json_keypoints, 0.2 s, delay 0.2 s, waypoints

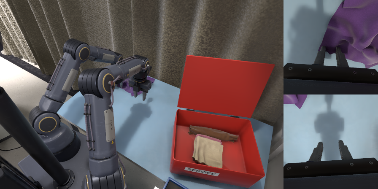R 491 14 148, 0 0 -100, 22 -98 0, 41. L 576 279 14, 0 0 -100, 34 -94 0, 27. Base. Camera -22 -437 868, 53 45 -72, 65 -76 0
{"right": {"points": [491.7, 13.6, 267.8, 484.8, 43.3, 147.9, 498.2, -15.7, 147.8]}, "left": {"points": [575.7, 279.5, 133.6, 584.3, 257.6, 13.7, 568.3, 301.3, 13.6]}, "base": [0.0, 0.0, 0.000]}

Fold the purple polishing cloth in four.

{"right": {"points": [491.5, 12.3, 267.6, 484.1, 42.4, 147.8, 497.9, -16.5, 147.4]}, "left": {"points": [576.5, 279.2, 131.6, 583.4, 260.4, 11.5, 569.0, 298.7, 11.7]}, "base": [0.1, -0.9, -0.001]}
